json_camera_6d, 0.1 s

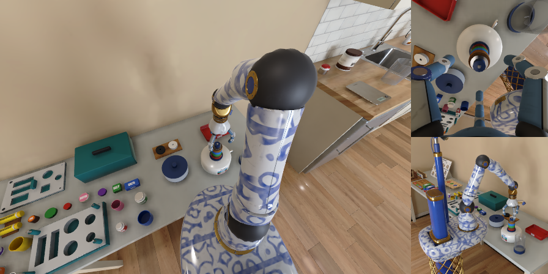R 59 15 756, 0 61 80, 45 71 -54, 100, tips 0 -58 146, 50 29 147, -50 29 146. Base. Head -17 53. Camera 830, 0 -61 -80
{"arm": {"position": [0.059, 0.015, 0.756], "rotation": [0.893, -0.357, 0.274, 0.450, 0.711, -0.540], "gripper": 0.100, "thumb": [0.000, -0.058, 0.146], "index": [0.050, 0.029, 0.147], "middle": [-0.050, 0.029, 0.146]}, "base": [0.000, 0.000, 0.000], "head": [-0.292, 0.920]}

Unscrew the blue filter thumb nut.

{"arm": {"position": [0.059, 0.024, 0.769], "rotation": [0.892, -0.358, 0.275, 0.451, 0.711, -0.539], "gripper": 0.081, "thumb": [0.000, -0.045, 0.146], "index": [0.041, 0.024, 0.147], "middle": [-0.040, 0.023, 0.146]}, "base": [0.000, 0.000, 0.000], "head": [-0.291, 0.920]}
